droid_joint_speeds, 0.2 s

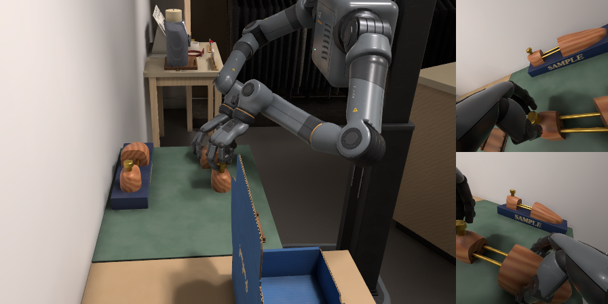R joints 49 45 -76 104 -155 42 -90, 464 42 29, -6 42 -91, 99 14 -1, 76, tips 17 1 124, 28 93 125, 6 94 124, -17 92 121. L joints 6 48 -47 129 -2 -96 93, 439 208 85, 0 0 -100, -81 -58 0, 30, tips 17 -24 124, 26 -70 125, 6 -70 125, -13 -40 67. Torso joints 714. Base. Camera 475 1337 703, -4 -89 -46, -100 4 2

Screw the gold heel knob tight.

[0.00, 0.00, 0.00, 0.00, 0.00, 0.00, 0.00, 0.36, 0.000, 0.000, 0.000, 0.000, 0.000, 0.000, 0.000, 0.000, 0.000, 0.000, 0.000, 0.000, -0.01, 0.01, 0.01, 0.00, 0.00, 0.01, 0.00, 0.81, 0.000, -0.015, 0.000, -0.002, 0.015, 0.000, 0.000, 0.013, 0.000, 0.000, 0.000, 0.000, 0.000, 0.000, 0.000, 0.00]
